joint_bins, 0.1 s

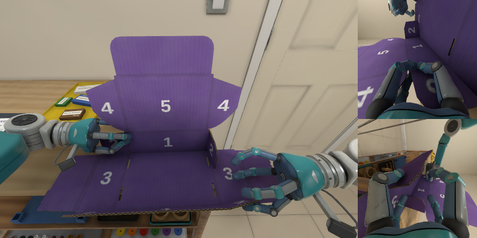R joints -1 29 -22 95 102 -69 -46, 302 -126 64, -3 96 -28, 71 22 67, 71, tips 0 -43 123, 41 0 123, 0 41 123, -42 0 123. L joints 12 9 2 71 88 -83 -50, 428 136 62, 12 -97 -20, -73 5 -68, 1, tips 0 8 122, 8 0 122, 0 -7 122, -6 0 123. Torso joints 606. Base. Head 0 40. Camera 160 0 350, 76 0 -64, 0 -100 0

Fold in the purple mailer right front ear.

134 125 127 125 126 129 132 141 128 128 128 128 128 128 128 128 128 128 128 128 128 128 128 128 128 128 128 0 128 128 128 128 128 128 128 128 128 128 128 128 128 128 128 128 128 128
